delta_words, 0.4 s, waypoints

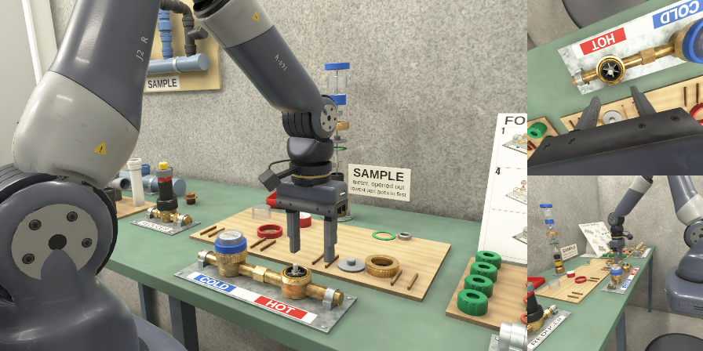R 70 272 596, 0 100 0, -79 0 61, 56. Base. Camera 340, -1 23 97, 100 4 0

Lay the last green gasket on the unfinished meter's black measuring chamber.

R right 103 down 12 away 104 cw 14 open 8
